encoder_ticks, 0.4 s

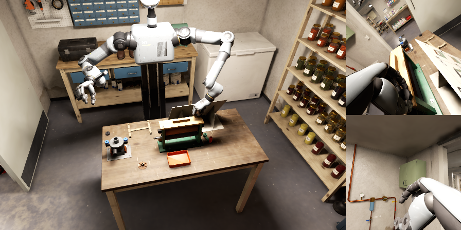R joints -11 60 5 122 -8 -40 104, 590 -420 559, 81 14 -56, 51 -63 59, 19, tips 16 22 123, 26 70 125, 6 44 75, -13 40 67. L joints 62 81 -89 112 118 -33 -59, 472 237 251, 0 1 -100, -20 98 1, 24, tips 18 -26 123, 25 -66 124, 6 -67 124, -14 -43 57. Torso joints 918. Base. Camera 1579 -204 1288, -73 17 -66, 22 98 1
1920,2728,2106,3437,1958,1588,3228,19,16,22,123,26,70,125,6,44,75,-13,40,67,2750,2975,1033,3319,3387,1674,1371,24,18,-26,123,25,-66,124,6,-67,124,-14,-43,57,918,0,0,2048

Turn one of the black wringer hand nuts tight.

1921,2732,2108,3434,1964,1590,3227,19,17,22,123,26,70,125,6,44,75,-13,40,66,2763,2819,1109,3125,3473,1285,915,9,16,-41,119,25,-64,124,6,-60,122,-13,-43,57,916,0,0,2048
